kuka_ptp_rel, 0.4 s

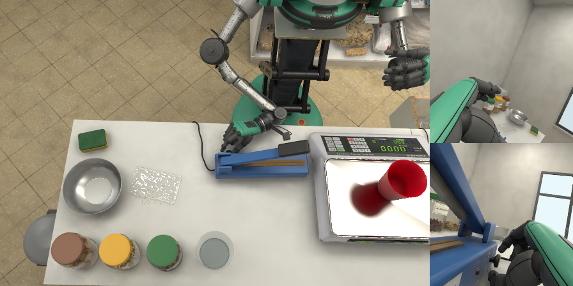R joints 49 40 -71 94 -30 -112 122, 558 -329 28, 60 -59 -54, 1 -67 74, 19, tips 16 24 124, 15 72 126, 7 43 73, -10 40 64, -21 39 57. L joints 59 14 2 105 84 -83 41, 454 72 430, -20 -92 -33, -86 33 -40, 96, tips 15 12 123, 21 -106 124, 4 -106 125, -13 -107 122, -28 -104 102. Torso joints 332. Camera 1025 -388 1236, -38 1 -93, -2 100 2

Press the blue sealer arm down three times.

R: PTP_REL {A1 -3.54, A2 1.53, A3 5.37, A4 9.42, A5 0.50, A6 -3.41, A7 -2.83}
R: GRIP(24.3)
R: SET_thumb({thumb_x 0.0, thumb_y -1.2, thumb_z 0.1})
R: SET_middle({middle_x 0.0, middle_y 0.3, middle_z 0.9})
R: SET_ring({ring_x 0.1, ring_y -0.2, ring_z 1.3})
R: SET_little({little_x -0.2, little_y -0.3, little_z 1.4})
L: PTP_REL {A1 0.02, A2 0.04, A3 0.06, A4 0.16, A5 0.04, A6 -0.05, A7 0.14}
